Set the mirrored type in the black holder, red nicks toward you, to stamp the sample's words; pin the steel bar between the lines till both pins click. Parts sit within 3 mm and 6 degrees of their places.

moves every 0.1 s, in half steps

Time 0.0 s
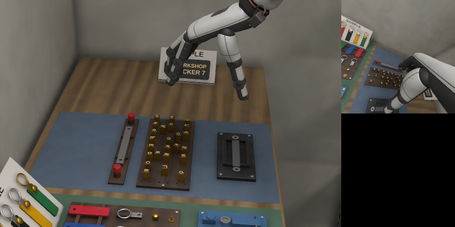C532 R524650520501600500409501540136t521485675i530648677m506649678r482650673l460647646e634583442

R501500497
Ri499500500m500497500
Ri497500500m500473498r500485502l500497502
Ri494500500m501438479r501441491l502469509
Ri493500499m502424446r502417458l509424494
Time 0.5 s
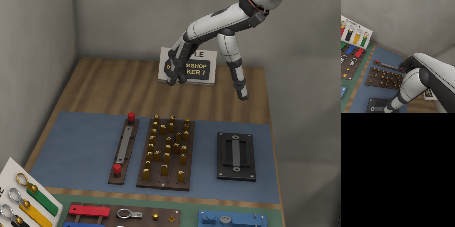C532 R524650520501600499409501540126t521485675i527648677m506616673r482625674l461637651e634583442

Rm503446440r503431425l510415454
Rm502478458r502470435l506447436
Rr501495467l501486451
Rm500499491r501500492l500500482
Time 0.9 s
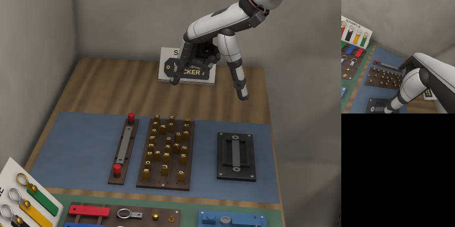C532 R524650520501600499409501541097t521484675i522643678m509562613r485557599l469553598e634583442

Ri500501500m500500494r501500497l501502492
R514498513501496502500t500506501i500496500
R532498537502492503500t500511501i500490500m500500498r500500499
R551498561501488506500t500513501i500488500
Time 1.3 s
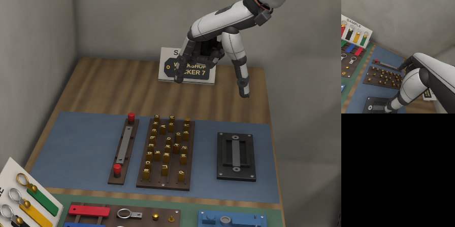C532 R527650524500600500407500538088t522491676i522637678m509562606r486557594l470556585e633583441

R561498576502484508500t500513500i500489500
R566496584502482508500t499512500i499488500
R567498586504482507500t499512500i499488500
R567498586504482507500t500513500i500489500
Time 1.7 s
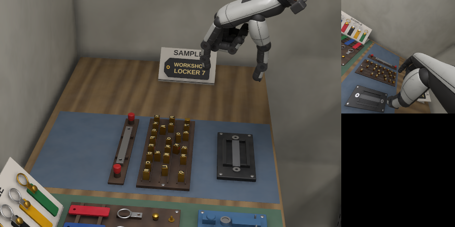C532 R540649542492600501404492525063t521507677i521621678m509562605r486557594l470556585e626582445

R569498585504482507500t500511500i500489500
R562498577503484505500t500510500i500488500
R552500565502486503500t500510500i500488500
R535500542501490502500t500510500i500487500
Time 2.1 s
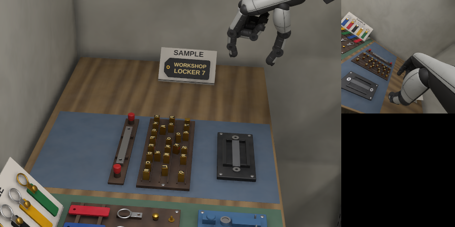C532 R554648559486599502402486513042t521521677i521607678m509562605r486557594l470556585e621582457

Rt500510500i500487500
R502500499t500510500i500487500
Rt500510500i500487500
Rt500511500i500493500
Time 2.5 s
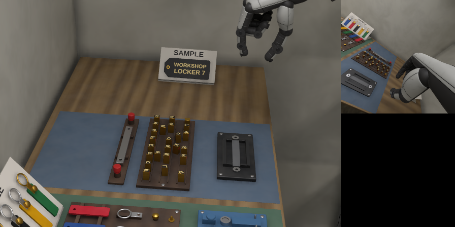C532 R555649562486599501402486511022t521533677i522591679m509562605r486557594l470556585e621582460

Rt500511500i500495500
Rt500503500i500498499
R502500495t501502499i501494498m500500499r500500499l500500499
Rt500502500i500500499m500500501r499500500
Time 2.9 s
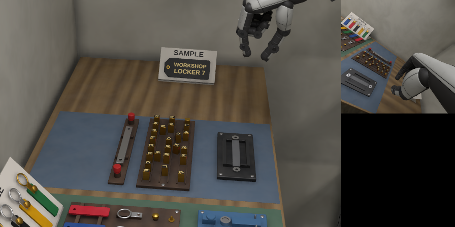C532 R555649562486599501402486511011t521541676i522585678m509562605r486557594l470556585e621582460

R502498495t500504500m500500501r499500500
Rt500504500i499503501
Rt500502499i500499500m500500499
R501502497t501506498i501493498m500500496r501501497l501500498
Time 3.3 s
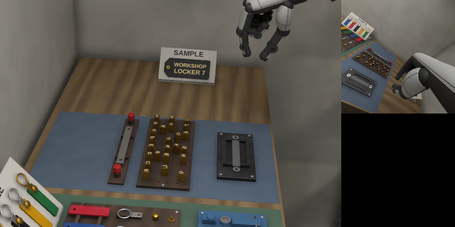C532 R555648561486599502402486511007t522546676i522586678m509562606r485557593l469556584e621582460

R501510497t500501500i500501500m500500499r501500500l501500500e498512508
R501524497t500502500i500499500e498528508
R501540497t500505499i500496499m500500497r500501497l500500498e498540508
R501550497t500510497i501490497r500500496l501500496e499542510
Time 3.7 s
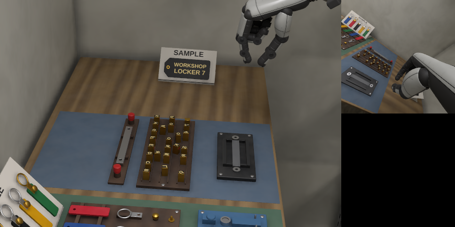C532 R555654561486599502402486511001t522549675i523582677m509562604r486557592l470556583e621587460

R503550496t500508498m500500495r500500496l501501496e499542510
R503544496t499494502i498508502m500500503r500500503l500500503e498542508
R501538497i498511503m500499505r500500503l500500503e498542508
R501538497e498542508
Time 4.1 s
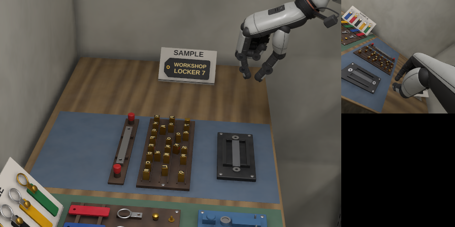C532 R555663561486599501402486511000t521552675i523580676m509562602r486557591l470556582e621596460

R501536497t500497501m500500502r499500502l500500501e498542508
R501526497e498540508
hold
hold
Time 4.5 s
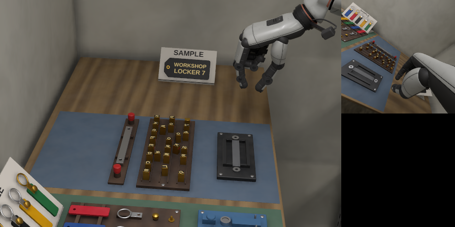C532 R555670561486599501402486511006t521546677i522586678m509562606r486557594l469556584e621604460

hold
hold
hold
R485506494500516500500
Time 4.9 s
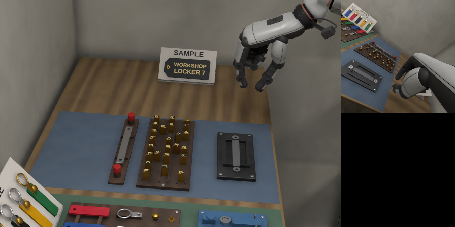C532 R555670561486599502402486513006t521546677i522586678m509562606r486557594l469556584e621604460

R466510489500530500500
R453512485501540497500
R446516485500546496500
R446516485501546497500
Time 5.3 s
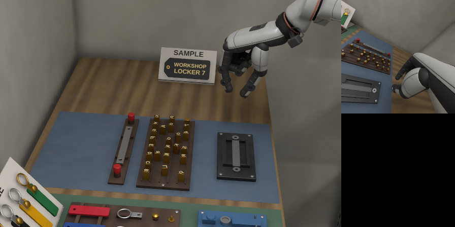C532 R544674559490599503410490543006t521546677i522586678m509562606r486557594l469556584e623603452

R453514485502540499500
R455512486502538499500
R456512488502536499500
R456510488503534501500
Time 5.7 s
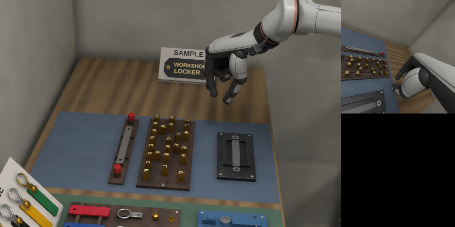C532 R535677558494600505426492567006t521546677i522586678m509562606r486557594l469556584e625603449

R459510489500534500500
R459510489500534500500
R456512488500534500500
R455514486499536498500
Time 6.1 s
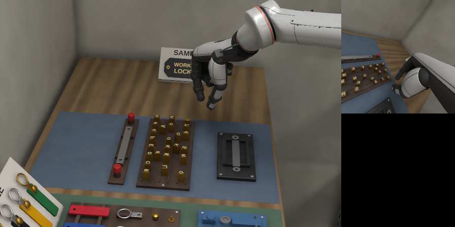C532 R527679556495600505443493582006t521546677i522586678m509562606r486557594l469556584e623603451

R455514489499538498500
R449516487499542498500
R441518485497550499500
R434520485497554499500
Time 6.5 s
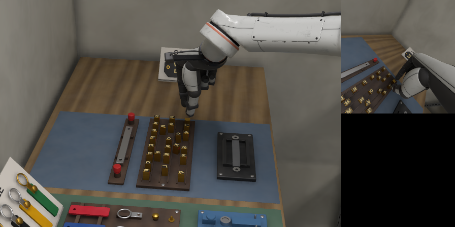C532 R514683554498600505478495598006t521546677i522586678m509562606r486557594l469556584e614604458

R432524485497556499500
R445530488497548499500
R465536490497532499500
R483530494497516499500
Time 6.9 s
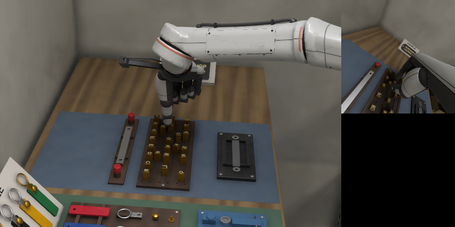C532 R504690552500600503510497599006t521546677i522586678m509562606r486557594l469556584e597608466

hold
hold
R501498497
hold
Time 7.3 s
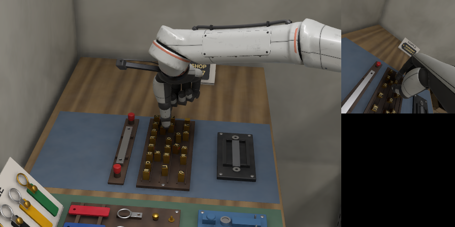C532 R503691552500600503510497599006t521546677i522586678m509562606r486557594l469556584e595609467

R496504500
R488508502501500502500
R488514502
R496516500
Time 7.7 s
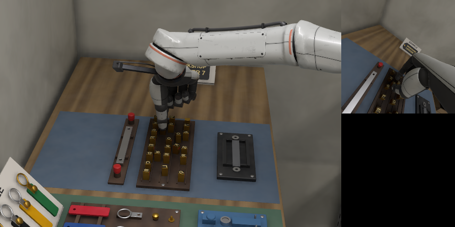C532 R501693553500600503510497599006t521546677i522586678m509562606r486557594l469556584e593610468

R502516499
R501514497
R501510497
R501506497t500502500i500501500
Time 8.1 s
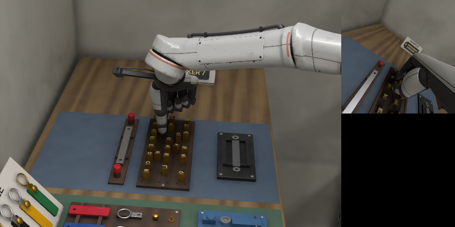C532 R501696553500600503510497599006t521546677i522586678m509562606r486557594l469556584e593610468

Rt500506500i500497501
R501500497
Rt500505500i500495500
Rt500505500i501493500
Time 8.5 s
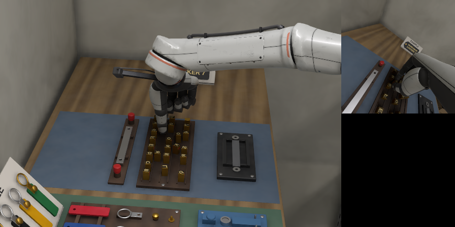C532 R501696553500600503510497599000t521552677i522583679m509562606r486557594l469556584e593610468

Rt500501499i500497499
Rt501506498i501493498m500500498r500500499l501500499
Rt501511496i502490496m500499495r500500496l501501496
Rt501514496i502488496
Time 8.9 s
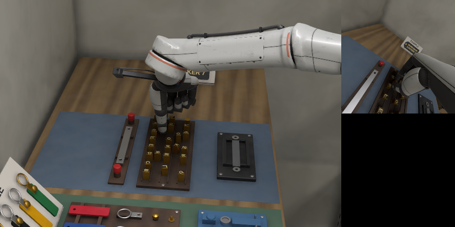C532 R501696553500600503510497599000t521552676i523581678m509561602r486557591l470556582e593610468

R501484497m500500495r500500496l501501496
R503462496i502488496m500500495r500500496l501501497
R509452495500484500500t502513496r500501496l501501497
R517460493500458500500m500500496r500501496l500501497
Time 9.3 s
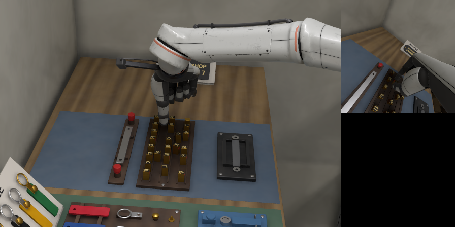C532 R502689552500600503501497600000t521553677i523581678m509561597r486558586l470558578e596609467

R525476491502438499500m500500496r500501496l500501497
R528488489502430499500
R526498490501434502500m500500496r500501496l500501497
R523500492499444503500
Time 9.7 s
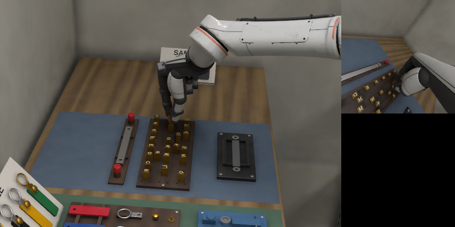C532 R507687550499600503453497588000t521553677i523581678m509562592r486558582l469559574e610605461

R520498491501450502500m500501497r500502497l500501498
R518498492501454502500
R518500495501456502500m500502498r499502499
R518500495499456503500
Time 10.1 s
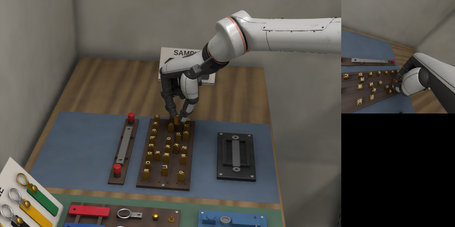C532 R510687549498600503425497566000t521553677i523581678m509564590r486560580l469560573e615604459

R518500495498456501500
R518500495500456500500
R517500493500456500500
R518498492498454501500
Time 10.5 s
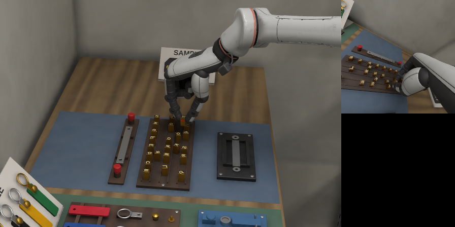C532 R514687548497600502407497537000t521553677i523581678m509564589r485560580l469560573e615604460

R518500492498452501500
R520502491498446501500
R520500491498440501500
R525502491497434499500
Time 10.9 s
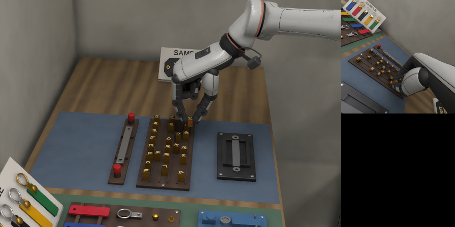C532 R518686546496600501400496495000t521553677i523581678m509564589r485561580l469560573e613605466

R526502490497428499500
R528502489497426499500
R528502489496424497500
R528504489498424497500
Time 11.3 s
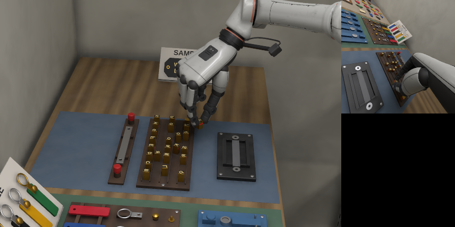C532 R524686544495600500419496442000t521553677i523581678m509564589r485561580l469560573e607609478

R525512491498428497500
R517536493495450496500
R510558494495474496500
R504554495496490497500
